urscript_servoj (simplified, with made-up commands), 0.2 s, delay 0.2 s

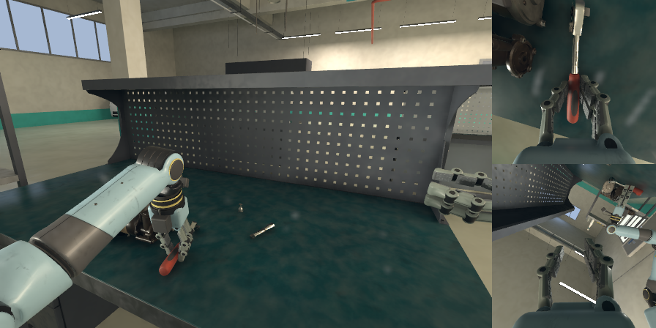R joints 43 6 54 98 -79 -113, 651 -75 222, 24 97 8, -86 25 -45, 38. L joints 26 21 86 14 -96 -166, 545 407 16, 22 11 -97, 30 -95 -4, 19. Torso joints 422. Head 26 16. Camera 159 41 367, 87 42 -27, 44 -90 0
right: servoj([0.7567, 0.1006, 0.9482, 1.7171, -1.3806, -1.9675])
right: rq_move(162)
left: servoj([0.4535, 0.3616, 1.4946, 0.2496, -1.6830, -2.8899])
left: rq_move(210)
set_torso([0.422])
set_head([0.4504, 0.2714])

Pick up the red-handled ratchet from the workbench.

right: servoj([0.7561, 0.1011, 0.9487, 1.7179, -1.3808, -1.9678])
left: servoj([0.4794, 0.3685, 1.5818, 0.2671, -1.7900, -2.8669])
left: rq_move(254)
